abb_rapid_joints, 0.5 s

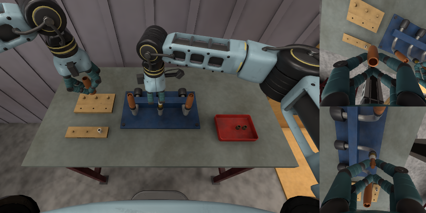R joints 85 12 -90 87 -94 89 66, 454 19 181, -1 0 -100, -99 -14 1, 5, tips 19 -10 130, 19 11 131, -19 6 128, -19 -4 128. L joints 98 59 -89 113 -84 95 -13, 438 228 263, 0 0 -100, 39 -92 0, 16, tips 18 16 130, 19 -16 130, -19 -5 126, -19 5 126. Torso joints 795. Base. Head 0 57. Camera 125 3 632, 55 0 -84, 0 -100 0
T_ROB_R: MoveAbsJ [85.4,12.4,-89.9,86.7,-94.3,89.0,66.5], vmax, fine, tool0;
T_ROB_R: g_MoveTo 4.9;
T_ROB_R: Set_thumb [18.6,-10.4,129.9];
T_ROB_R: Set_index [18.6,10.7,130.7];
T_ROB_R: Set_middle [-18.6,5.6,127.6];
T_ROB_R: Set_ring [-18.6,-3.9,127.9];
T_ROB_L: MoveAbsJ [97.5,58.8,-89.4,112.7,-83.6,94.9,-13.2], vmax, fine, tool0;
T_ROB_L: g_MoveTo 15.9;
T_ROB_L: Set_thumb [18.5,16.4,130.0];
T_ROB_L: Set_index [18.6,-15.7,129.8];
T_ROB_L: Set_middle [-18.6,-4.8,125.8];
T_ROB_L: Set_ring [-18.6,4.7,125.9];
Set_torso [795.5];
Set_base [0.0,0.0,0.0];
Set_head [0.2,56.7];

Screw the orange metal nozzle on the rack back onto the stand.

T_ROB_R: MoveAbsJ [84.0,13.3,-88.0,83.8,-95.8,89.9,138.5], vmax, fine, tool0;
T_ROB_R: g_MoveTo 0.0;
T_ROB_R: Set_thumb [18.7,13.7,115.7];
T_ROB_R: Set_index [18.6,-26.9,103.2];
T_ROB_R: Set_middle [-18.6,-23.6,106.2];
T_ROB_R: Set_ring [-18.6,25.5,105.4];
T_ROB_L: MoveAbsJ [97.6,58.8,-89.3,112.8,-83.6,95.0,-13.0], vmax, fine, tool0;
T_ROB_L: g_MoveTo 1.1;
T_ROB_L: Set_thumb [18.5,-12.3,115.4];
T_ROB_L: Set_index [18.6,27.6,95.9];
T_ROB_L: Set_middle [-18.6,23.6,104.2];
T_ROB_L: Set_ring [-18.6,-24.3,102.9];
